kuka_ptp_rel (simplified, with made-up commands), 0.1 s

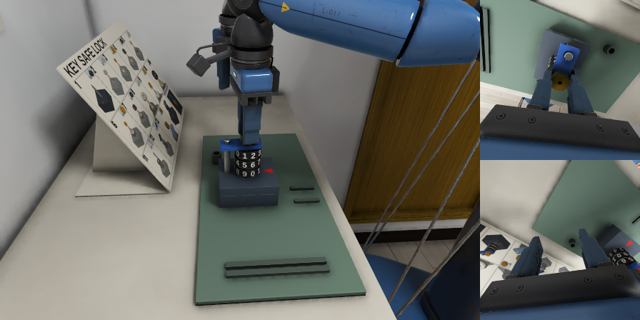R joints -3 16 88 0 -105 -42, 533 -195 162, 0 0 -100, -71 71 0, 60. L joints -27 23 76 0 -99 -145, 521 -5 149, 0 0 -100, 14 -99 0, 28. Torso joints 815. Base. Camera 576 501 426, -7 -83 -55, -100 7 1

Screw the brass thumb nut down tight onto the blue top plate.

L: PTP_REL {A1 0.00, A2 0.01, A3 -0.02, A4 0.01, A5 0.01, A6 -6.22}
L: GRIP(43.3)
